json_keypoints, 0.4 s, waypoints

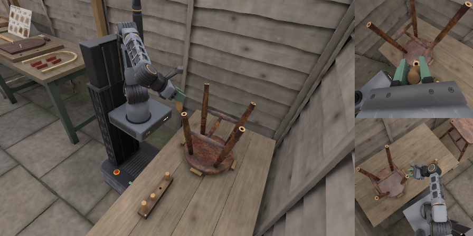R 362 -11 477, 50 62 -61, 79 -61 3, 25. Base. Camera 735 -606 944, -41 64 -65, 81 58 6
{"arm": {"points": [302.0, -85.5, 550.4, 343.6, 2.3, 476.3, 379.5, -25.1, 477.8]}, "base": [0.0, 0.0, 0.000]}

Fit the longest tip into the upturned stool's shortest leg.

{"arm": {"points": [312.2, -69.6, 542.8, 363.6, 11.0, 469.6, 379.8, -1.4, 470.1]}, "base": [0.1, 0.0, 0.000]}
